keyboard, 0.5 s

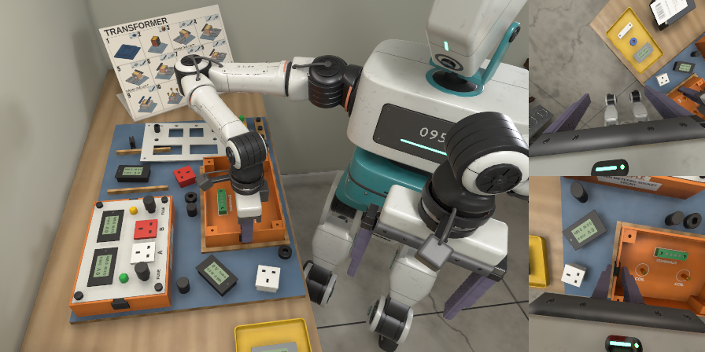R -17 704 498, 0 100 0, -14 0 99, 24. L 214 477 248, 0 100 0, -89 0 45, 128. Base. Camera 771, 3 72 70, 100 -4 0

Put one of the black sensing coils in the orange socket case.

R> d1 r84 s1
